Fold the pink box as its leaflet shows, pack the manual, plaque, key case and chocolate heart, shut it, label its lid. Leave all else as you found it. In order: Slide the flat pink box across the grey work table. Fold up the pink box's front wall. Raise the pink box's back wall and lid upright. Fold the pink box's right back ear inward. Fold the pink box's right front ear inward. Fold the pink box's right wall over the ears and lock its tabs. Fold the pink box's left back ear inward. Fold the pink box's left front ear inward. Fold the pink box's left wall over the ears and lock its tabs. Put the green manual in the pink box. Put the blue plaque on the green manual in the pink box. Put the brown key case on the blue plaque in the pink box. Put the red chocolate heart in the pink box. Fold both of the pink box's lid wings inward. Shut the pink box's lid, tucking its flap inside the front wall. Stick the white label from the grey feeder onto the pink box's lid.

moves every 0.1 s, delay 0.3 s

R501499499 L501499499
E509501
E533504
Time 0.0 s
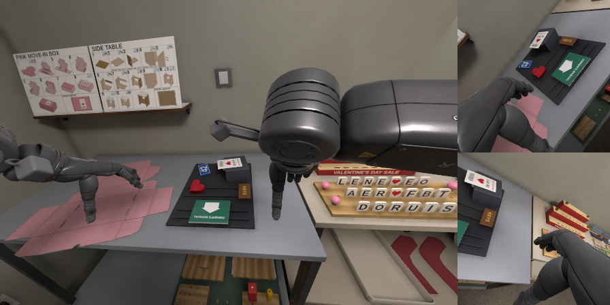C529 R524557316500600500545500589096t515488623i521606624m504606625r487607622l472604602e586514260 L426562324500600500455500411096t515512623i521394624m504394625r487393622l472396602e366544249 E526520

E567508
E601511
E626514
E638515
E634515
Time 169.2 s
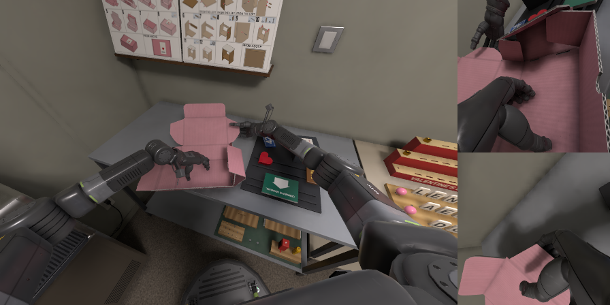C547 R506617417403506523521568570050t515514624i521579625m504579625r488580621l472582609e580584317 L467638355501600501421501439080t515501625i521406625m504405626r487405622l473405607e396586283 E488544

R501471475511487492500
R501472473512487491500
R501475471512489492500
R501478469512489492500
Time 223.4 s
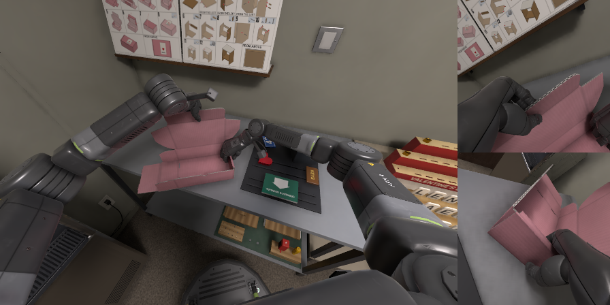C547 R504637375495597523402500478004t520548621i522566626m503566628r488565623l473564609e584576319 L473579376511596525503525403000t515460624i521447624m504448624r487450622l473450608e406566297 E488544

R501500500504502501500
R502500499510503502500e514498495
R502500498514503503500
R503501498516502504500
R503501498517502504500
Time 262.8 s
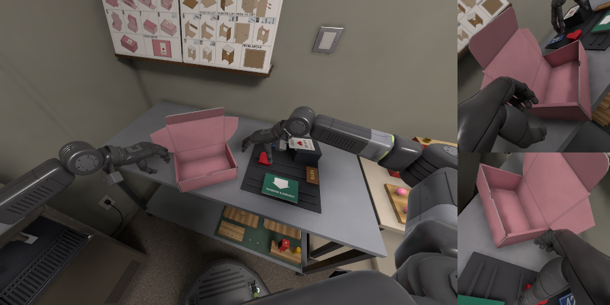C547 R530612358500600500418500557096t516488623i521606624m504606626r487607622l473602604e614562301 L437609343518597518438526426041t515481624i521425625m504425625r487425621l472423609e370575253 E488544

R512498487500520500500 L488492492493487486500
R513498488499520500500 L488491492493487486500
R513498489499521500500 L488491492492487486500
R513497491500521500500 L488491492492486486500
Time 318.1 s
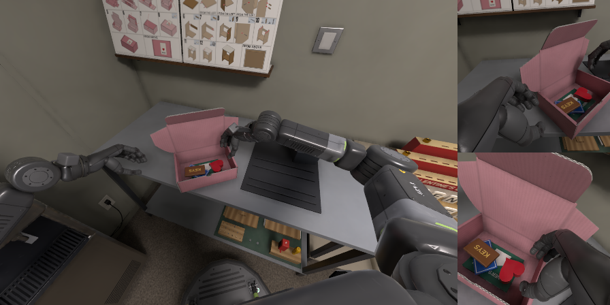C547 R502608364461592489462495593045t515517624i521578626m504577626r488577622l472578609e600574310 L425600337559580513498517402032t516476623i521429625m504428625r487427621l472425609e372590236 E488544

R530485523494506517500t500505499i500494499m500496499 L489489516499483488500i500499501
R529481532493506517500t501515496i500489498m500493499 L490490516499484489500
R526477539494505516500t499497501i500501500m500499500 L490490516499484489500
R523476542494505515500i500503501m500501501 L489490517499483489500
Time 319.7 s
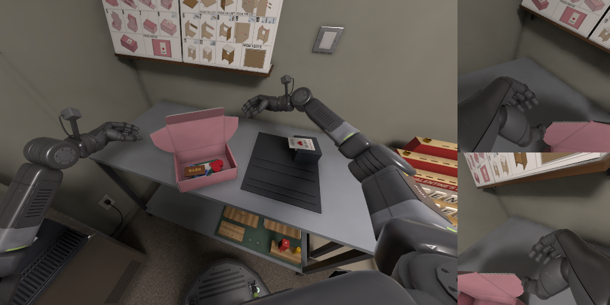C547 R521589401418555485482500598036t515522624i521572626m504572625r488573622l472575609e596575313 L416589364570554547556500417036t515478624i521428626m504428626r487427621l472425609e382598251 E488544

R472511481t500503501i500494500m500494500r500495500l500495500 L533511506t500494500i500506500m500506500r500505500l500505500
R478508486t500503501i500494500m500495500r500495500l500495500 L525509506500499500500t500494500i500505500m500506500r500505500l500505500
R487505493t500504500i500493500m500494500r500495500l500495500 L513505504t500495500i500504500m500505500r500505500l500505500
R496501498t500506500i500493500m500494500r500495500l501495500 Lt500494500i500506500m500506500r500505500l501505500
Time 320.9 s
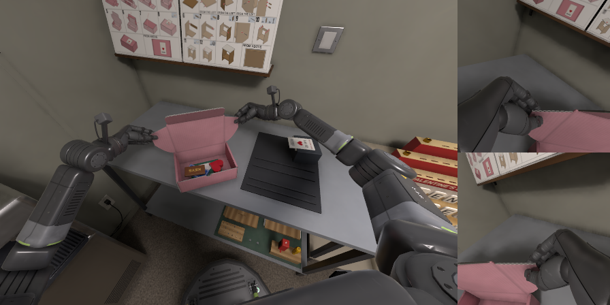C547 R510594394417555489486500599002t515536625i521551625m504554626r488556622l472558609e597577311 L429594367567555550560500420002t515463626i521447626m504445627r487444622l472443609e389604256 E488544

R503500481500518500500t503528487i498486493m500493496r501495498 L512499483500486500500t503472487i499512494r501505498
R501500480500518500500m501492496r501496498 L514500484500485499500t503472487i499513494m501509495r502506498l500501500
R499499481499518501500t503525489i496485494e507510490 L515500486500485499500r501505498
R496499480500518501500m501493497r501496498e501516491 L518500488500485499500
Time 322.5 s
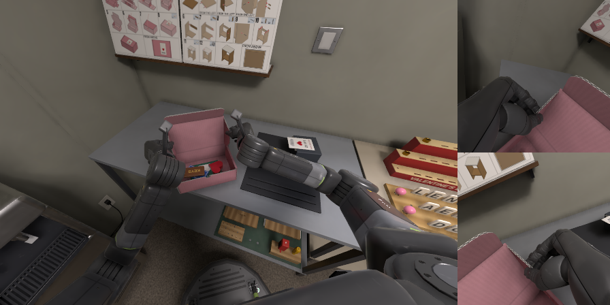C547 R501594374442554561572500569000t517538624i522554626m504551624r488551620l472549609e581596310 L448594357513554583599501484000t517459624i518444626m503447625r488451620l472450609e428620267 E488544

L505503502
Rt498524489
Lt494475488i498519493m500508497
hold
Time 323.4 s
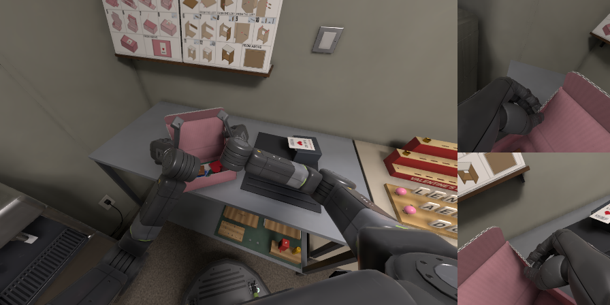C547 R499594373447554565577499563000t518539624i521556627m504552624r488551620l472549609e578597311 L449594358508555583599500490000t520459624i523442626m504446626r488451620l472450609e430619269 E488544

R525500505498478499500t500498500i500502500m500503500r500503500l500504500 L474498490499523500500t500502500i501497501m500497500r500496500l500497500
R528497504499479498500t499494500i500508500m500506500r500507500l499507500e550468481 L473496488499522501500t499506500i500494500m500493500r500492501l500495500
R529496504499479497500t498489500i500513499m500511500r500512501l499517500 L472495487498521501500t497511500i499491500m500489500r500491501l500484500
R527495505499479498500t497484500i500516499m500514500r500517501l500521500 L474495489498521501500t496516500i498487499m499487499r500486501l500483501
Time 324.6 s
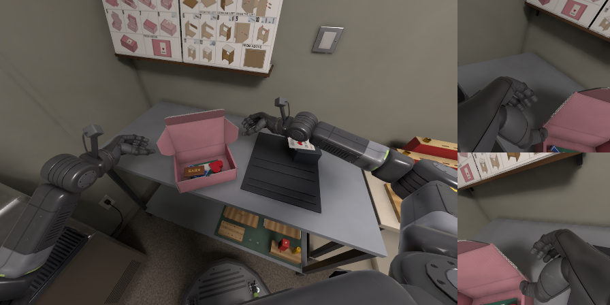C547 R518594379418558506507500600049t515515624i521579625m504578625r488579622l473581609e614571299 L428593353565558549560500420049t515485625i521421626m504421625r487423622l473419609e384604245 E488544

R485496509509481502500 L505497516508518503500
R483496509510482502500 L508496517510518503500
R481496508510482502500 L510496517510518504500
R482496508510483502500 L510496517510517504500
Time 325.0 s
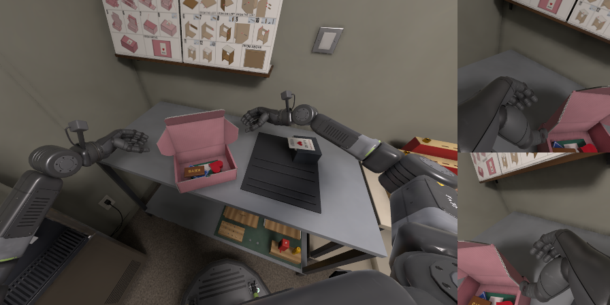C547 R518593385419557485479495598049t515514624i521579625m504578625r488579622l472581609e606575305 L425593358576558530534505406049t515485625i521421626m504421625r487421621l473418609e380596250 E488544

R488496504508488502500 L507496511507511503500
R495498501 L504498504503505501500
hold
hold
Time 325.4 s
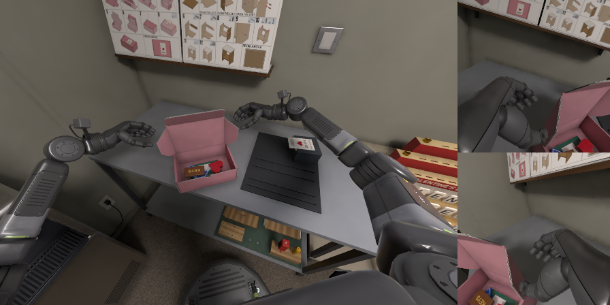C547 R511592388423558474457482588049t515514624i521579625m504578625r488579622l472581609e594580312 L429592364579558520511518402049t515485625i521421626m504421625r487421621l473418609e384597258 E488544

hold
hold
hold
R499499500 L499500499
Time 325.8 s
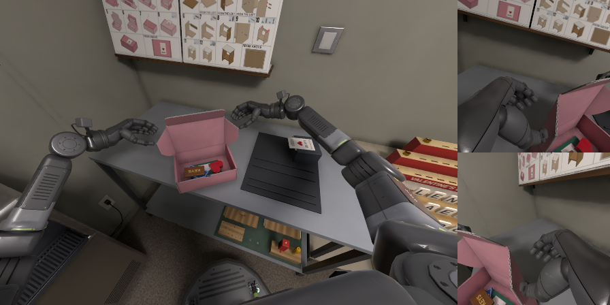C547 R511592388423558473455480587049t515514624i521579625m504578625r488579622l472581609e594580312 L430591365579558519509520402049t515485625i521421626m504421625r487421621l473418609e384597259 E488544

hold
hold
hold
R496499496 L505499499
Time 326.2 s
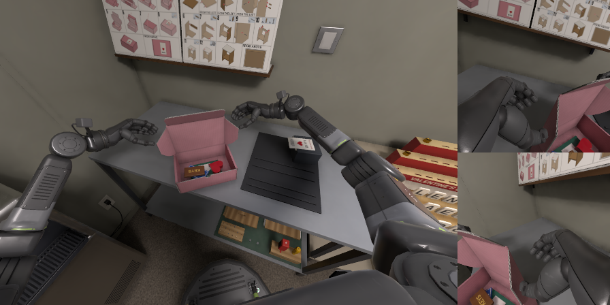C547 R511592389423558473455480587049t515514624i521579625m504578625r488579622l472581609e594580312 L430592365579558519509519402049t515485625i521421626m504421625r487421621l473418609e384597259 E488544

R492499494 L510499499
R490499491 L513499499
R491499491 L513499498
R492499490 L512500497
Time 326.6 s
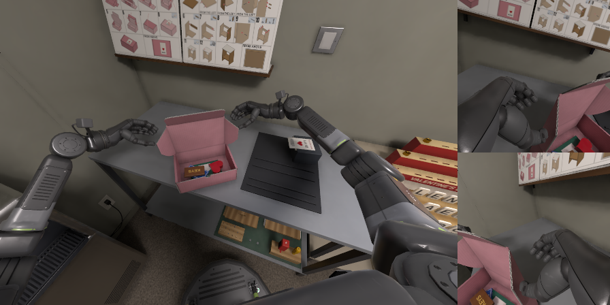C547 R509592388423558473455480587049t515514624i521579625m504578625r488579622l472581609e594580312 L431592364579558519509519402049t515485625i521421626m504421625r487421621l473418609e385597259 E488544

R492500489 L513500495
R492500489 L512500495
R491500489 L513500496
R491500491e503498500 L513500498
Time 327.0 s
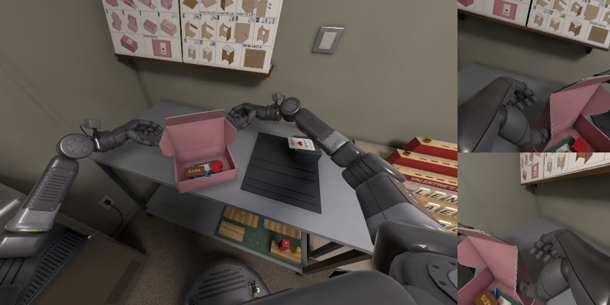C547 R506592385423558473455480587049t515515624i521579625m504578625r488579622l472581609e595581311 L435592364579558519509519402049t515485625i521421626m504421625r487421621l473418609e385598259 E488544

R490500492 L513500499
R490499493 L512499500501500500500
R490498493 L512498500
R493499495t501501501 L508499499
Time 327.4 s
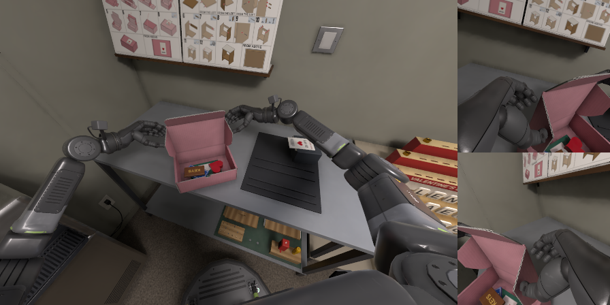C547 R502592381423558473455480587049t515515624i521579625m504578625r488579622l472581609e596580311 L441592363579558519509519402049t514485625i521421626m504421625r487421621l473418609e387599259 E488544

L504499499t502500500i500501499
R499499498t502501501
Rt502501500 Lt502499500i500502499
hold
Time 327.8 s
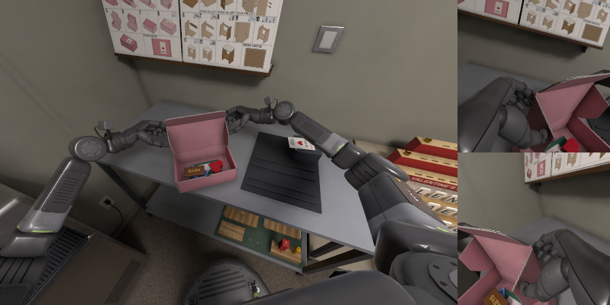C547 R499592379423558473455480587050t514514625i521579625m504578625r488579622l472581609e596580311 L444592363579558519509520402050t514486624i521420626m504421625r487421621l473418609e388600260 E488544

Lt502499500
R501501496502500501500 L502501495502500500500
R503504490504500502500t502500500 L504504489504501501500t503498500e497503489
R504508484506500503500 L506509485506501501500
R504510482506500503500t502501499 L506511483507501501500i501501501
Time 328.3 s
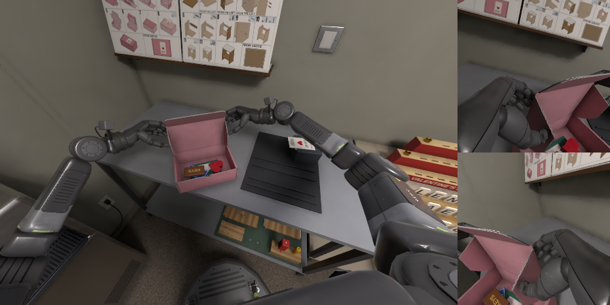C547 R499592379423558473455480587049t514515625i521579625m504578625r488579622l472581609e596581310 L444592363579558519509520402050t514486624i521421625m504421625r487421621l473418609e388600259 E488544

R504512483506500503500 L505513484507500501500
R504513485506500503500t501500499 L504513485507500501500
R504514486507500503500 L505514486507501501500i500502500
R504515486507500503500t500499500 L504515487507501501500
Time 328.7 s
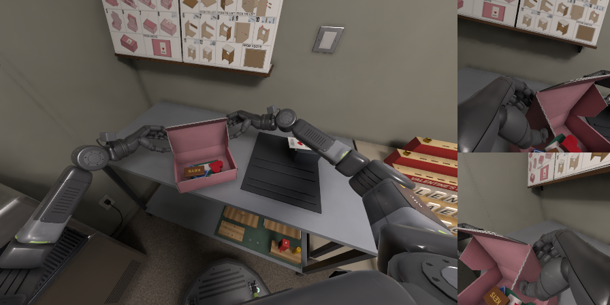C547 R501596374421557478456472585048t516516624i521579625m504578625r488579622l472581609e600585305 L446596358579557523507528404049t516485624i521421625m504421625r487421621l473418609e387603252 E488544

R503512489505499503500 L503512489506500501500t500500499
Rm499500500 L502507494
R500501498501500501500t500500501 Lt499500500i499502500
R499500499t500500501 Li499502499
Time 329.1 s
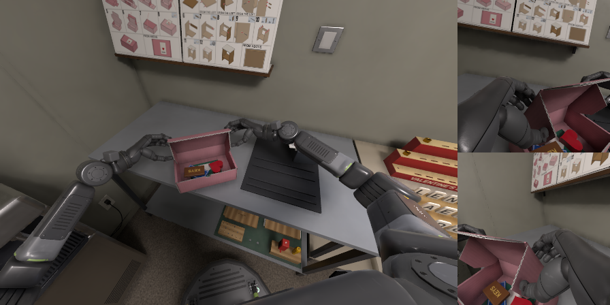C547 R502601369419556483457463582049t516515624i521579625m504579626r488579622l472581609e602591299 L447601353578556528506537407049t517485624i522421626m504421626r487421621l473418609e387607245 E488544

Lm500501499
Li499502499
R500501498m500499499 L501501498m500501500
R501508494503500501500 L501508494503500500500
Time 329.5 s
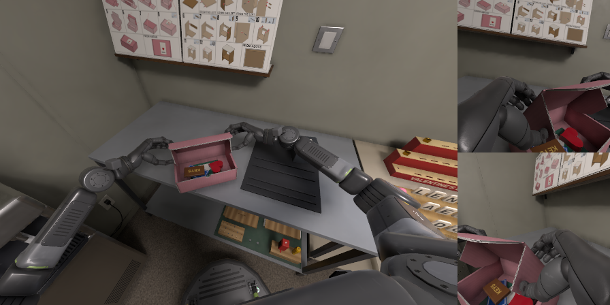C547 R502602369418555483457461581050t515514624i521579625m504579626r488579622l472581609e602592298 L447602352578556529507539408050t516486624i521421626m504420626r487421621l473418609e387607245 E488544

R502515490506500503500 L502516489507500501500t500499500m500502500
R502521489509499504500 L503521488510500501500i500501500
R502522490508499504500 L504522489509500502500
R502518491503500499500 L503519491502500503500i500501501
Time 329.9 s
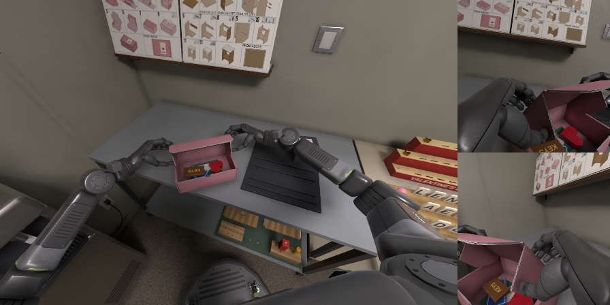C547 R503605367417555485457457580051t515514625i521579625m504580625r488579622l472581609e602595296 L448605351578555531506543410050t515486624i521422625m504420625r487421621l473418609e388608242 E488544

R502512492496501493500t501504499i499499500m500499500r500496500l500496500 L502513492493500504500i500500501
R502506493491501488500t501509499i499496500m500498500r500499500l500495500e519467513 L502508493486499505500t502499500i500499500
R502504493489501486500t501508499 L502505493483499505500m499503500
R502502495492501490500r500499499 L501502496487499503500
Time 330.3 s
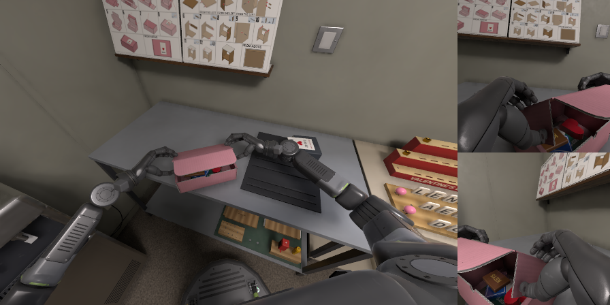C547 R504612364417555488457452577051t514514625i521579625m504580625r488580622l472581609e600601291 L449612348576555534505548412049t514486624i521423625m504420625r487421621l473418609e389611238 E488544

Rt502502500i501500500m500498500
Rt502499500i500501500r500499500 Lt503498500m499506499
Rt502498500i500502500m500499500
Rt502497500i500502500
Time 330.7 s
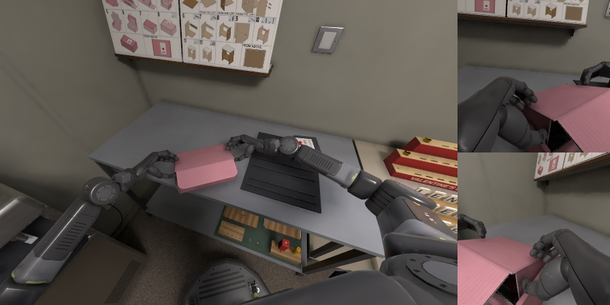C547 R505614362426564482453468582043t513520624i521576625m504581625r488578621l472577609e607589296 L449614345573564524503532405051t514486624i521422625m504419626r487421621l473418609e386608239 E488544

Lt504498500m499507499
Rt502497501
Ri500501500
R502496500t502498501i500502500l500501500 L497496498t504503500i500495500m499501499r500495500l500495500
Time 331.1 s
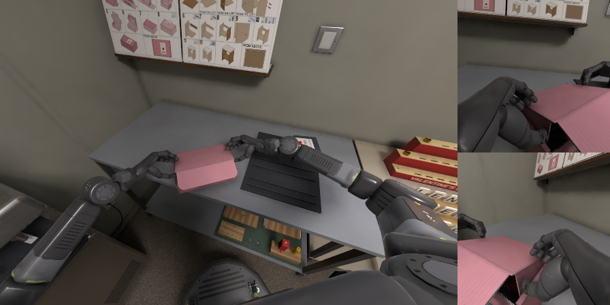C547 R505614362426564482452468582046t513518623i521578625m505581625r488577622l472577609e607589296 L449614345573565524503532405050t514486624i521422625m504419626r487421621l473418609e386608239 E488544

R511490503t502495500i500505500m500503500r500504500l501504500 L488487497499499500500t504504500i500494500m499499499r500494500
R518486510t502490500i500508500m500507500r500510500l501509500 L482475495498498503500t503505500m499498499
R519491519502500498500t501489500i500509500m500508500r500512500l500514499 L484462493497496509500t499503500m500496500
R515501526503498496500i500507500m500506500 L493455490495494515500t497502500m501496500
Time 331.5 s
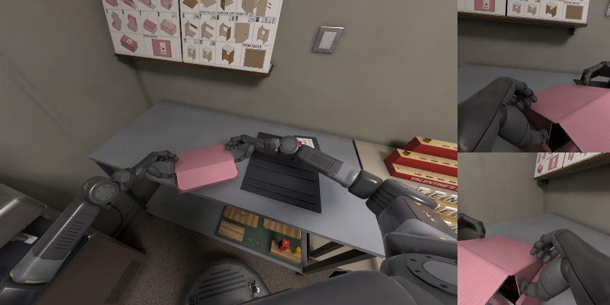C547 R505614362426564482452468582049t514516624i521579625m504580625r488577622l472577609e607589296 L448613345573565524503532405052t516487624i521419625m503421625r487419622l472416609e386607239 E488544

R509511533505496494500 L501450489494492518500m501497501
R505518537506495493500i500501500 L510449488494492517500
R503520539507495493500 L522449488494493515500
R501520536507495493500 L535456491495495513500
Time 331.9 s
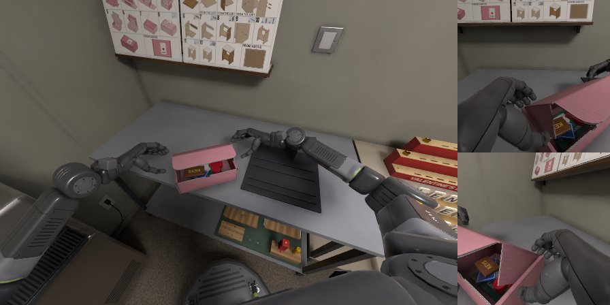C547 R512612370428567483450468580069t515505624i521589625m504588625r488589622l472591608e607588297 L443599342561575524505527404059t516491624i521416625m503417625r487415621l472413609e381601241 E488544

R498521531507496493500 L547468500497497510500
R491520523507496493500 L554483510498498506500
R483519509506497494500 L557494517498499503500
R477516498505497495500e486502506 L557499520499499502500
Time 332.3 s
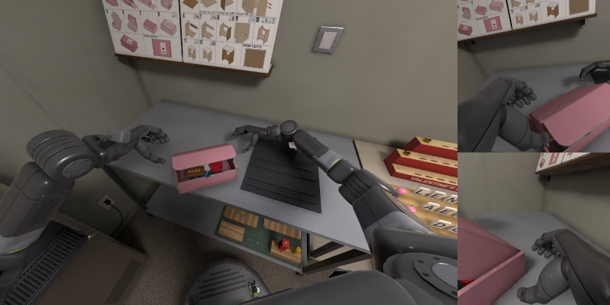C547 R513622386437576484440466573070t515504624i521589625m504589625r488589622l472592608e591591307 L454581339542588524509522403060t515491624i521416625m504416625r487415621l472413609e385592266 E488544

R474516491504497496500 L557501521500499502500
R477512491504498496500 L556501521
R485509488 L556501521500500501500e547490532
R494504488 L548500518500500501500
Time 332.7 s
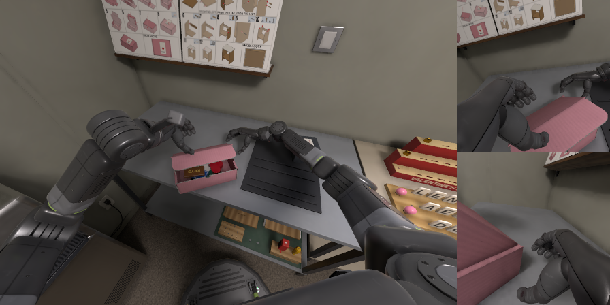C547 R506629388443581486435466567070t515504624i521589625m504589625r488589622l472592608e584592310 L477580346538590523510521403060t515491624i521416625m504416625r487415621l472413609e403590285 E488544

R500501492501500499500 L528499510
R499498497 L509499502
R499498499500499500500
hold
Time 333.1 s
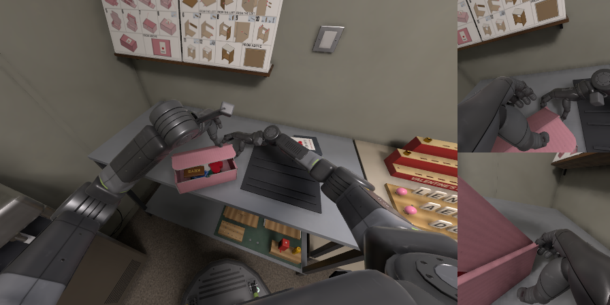C547 R502632384445583488433466566070t515504624i521589625m504589625r488589622l472592608e584594309 L495580353536590523509521403060t515491624i521416625m504416625r487415621l472413609e418587295 E488544

L498499499500500500500
L500499499
hold
R499498498
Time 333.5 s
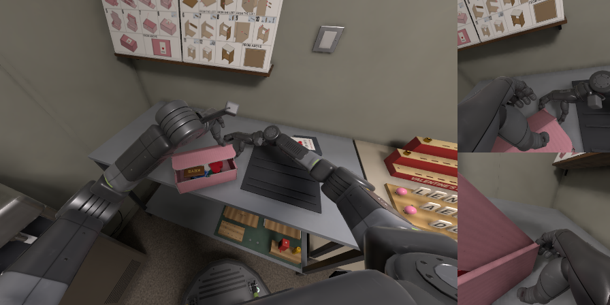C547 R502632384445583487433466565070t515504624i521589625m504589625r488589622l472592608e584594309 L495580353536590523510521403060t515491624i521416625m504416625r487415621l472413609e419587295 E488544

L499498498
R499498498
hold
hold
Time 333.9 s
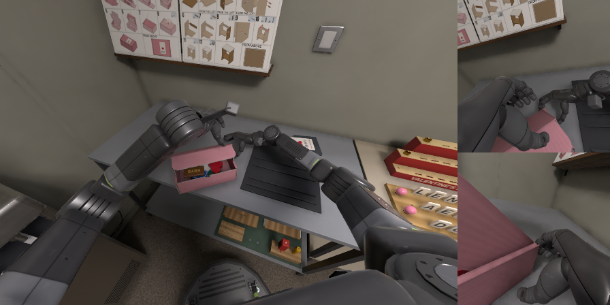C547 R502632384445583487433466565070t515504624i521589625m504589625r488589622l472592608e584594309 L495580353536590523510521403060t515491624i521416625m504416625r487415621l472413609e419587295 E488544

R500498497 L500507496
R500498495 L501516493500499500500
R500499493 L501522490
R500499493 L501521490501499500500
L502521490502500500500
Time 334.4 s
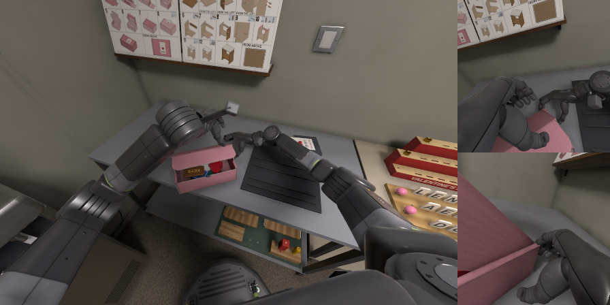C547 R502631383445583487433465565070t515504624i521589625m504589625r488589622l472592608e585594309 L495582352536590523510521403060t515491624i521416625m504416625r487415621l472413609e418589294 E488544

R499499498500499500500 L503521490504500501500
R499499499 L502522490505500502500
L501522490506500502500
L501522492509500503500e492513485
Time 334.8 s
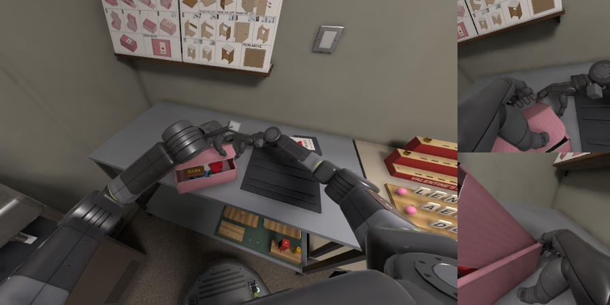C547 R502631382445583488433466565070t515504624i521589625m504589625r488589622l472592608e586594308 L496590349536590525511522403060t515491624i521416625m504416625r487415621l472413609e417595289 E488544

L501521494513500504500t499500500e492513484
L499519499515500505500e492512485
Ri500500501 L498517504514500504500e493512486
L497510505510500503500
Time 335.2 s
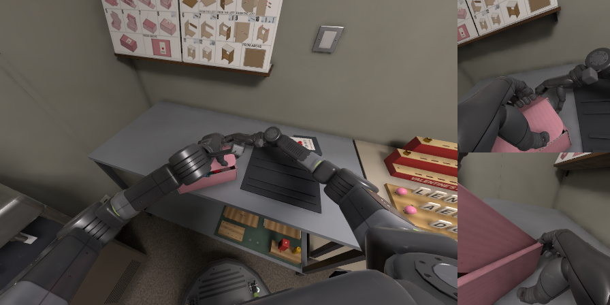C547 R502632382445583487432465565070t515504624i521589625m504589625r488589622l472592608e586594308 L497599346533588534510533406060t516491624i521416625m504416625r487415621l472413609e415601284 E488544

hold
Ri500499500 Lt498498500
L499500500
Lt498497500
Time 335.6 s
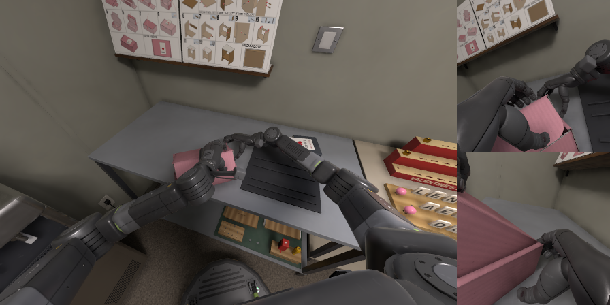C547 R502632382445583487432466565070t515504624i521590626m504589625r488589622l472592608e586594309 L497605348529583548508548412061t516492624i521416625m504416625r487415621l472413609e413604280 E488544

L498502504500500499500
L495506511498500499500
Ri500499499 L493510517496500499500t498496500
L492510521493500498500
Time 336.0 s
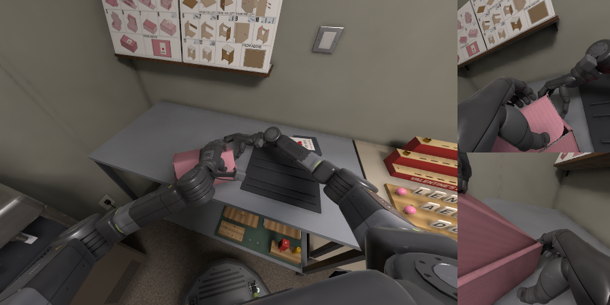C547 R502632382445583487432466565070t515504624i521590626m504589625r488589622l472592608e586594309 L497605348529583548508548412061t516492624i521416625m504416625r487415621l472413609e413604280 E488544

L493510518491500497500
L495510511489500496500t497494500
Ri501497500 L498510503490500497500e499495504
Ri501497501 L499511499492500497500t499495500i500501500m500501500l500501500
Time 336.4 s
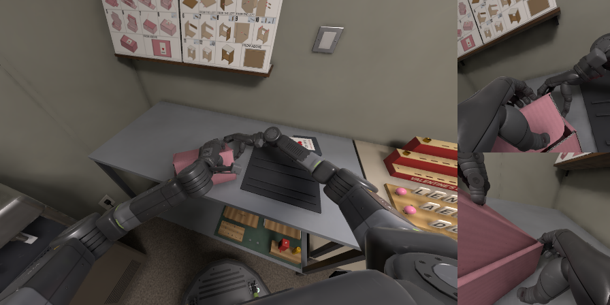C547 R502632382445583487432466565071t515504624i520591625m504589625r488589622l472592608e586594309 L495609355531586541509541409063t516493624i521416625m504415625r487415621l472413609e413602282 E488544

L499510498494500498500t501492500i500504500m500503500l500505500
Ri501496501 Lt502491500l500505500
Lt501490500
hold
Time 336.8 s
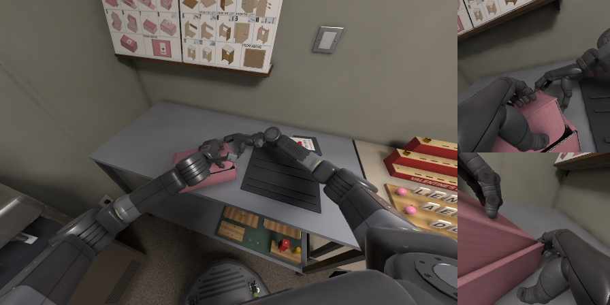C547 R502632382445583487432466565071t515504624i520591625m504589625r488589622l472592608e586594309 L494612356534589532510530405064t514494624i521416625m504413625r487414621l472414609e413601282 E488544

Ri502495500
L499503499497500500500i500501500
L499501498493500498500
Ri501495501 L500499497488500496500
L501500494486500496500r500501500
Ri501495501 L502502491488500497500t500494500i500499500
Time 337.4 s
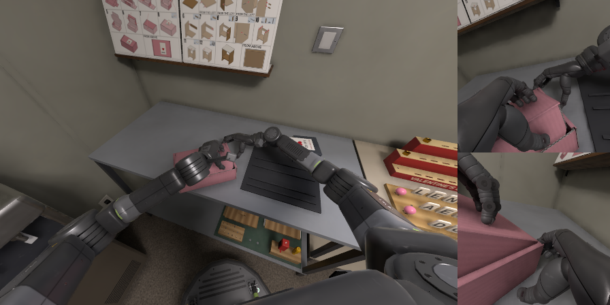C547 R502632382445583487433466565071t515504624i521590625m504589625r488589622l472592608e586594309 L494613355534589529510528404062t515493624i521420625m505413625r488413621l472419609e413601283 E488544

L502504491492500498500t500497500r500501500
Ri500498500 Li500500501m499506500r500501500l500502500
hold
Ri499503499 Lt500499500
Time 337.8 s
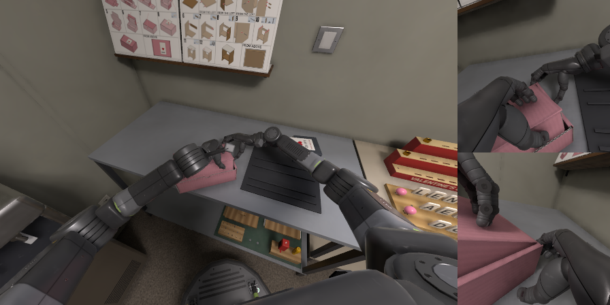C547 R502632382445583487432466565069t515504624i522587626m504589625r488589622l472592608e586594308 L495612354538591518511515402058t515489625i521420625m505412626r488411621l472419609e414600284 E488544

Li500500499m500506500
Ri499503500 L501504496498501499500t499500500
L501507494497502499500i500499500
Ri500501500 L501510493496502499500
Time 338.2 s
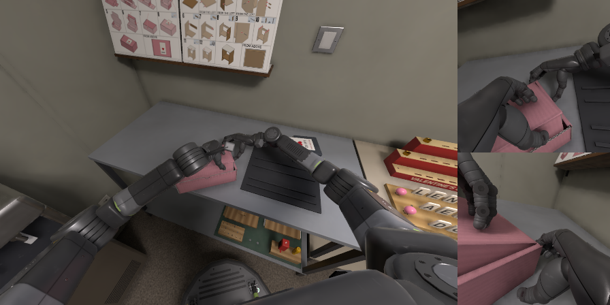C547 R502632382445583487432466565069t515504624i521587625m504589625r488589622l472592608e586594308 L495613353538591516511512401058t515489625i521420626m504412626r488410621l472420609e414600284 E488544

L500511494496502499500i500497501m500503500l500493500
L500511495496501499500t500502500i500497500r500505501
L500511495r500506501
L501509496497500499500r499508501
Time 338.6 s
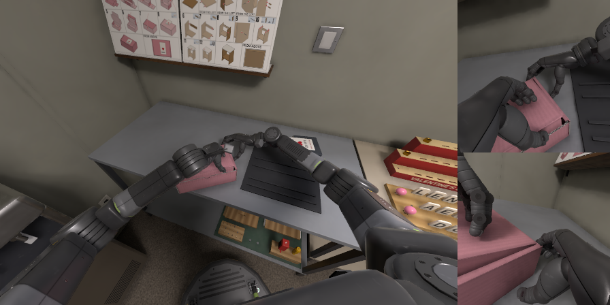C547 R502632382445583487432466565070t515504624i521589625m504589625r488589622l472592608e586594308 L495616351539591512509509401057t515489625i521419626m505415626r488410621l472419609e413601283 E488544

Lr499507500
hold
Lr499507500
hold
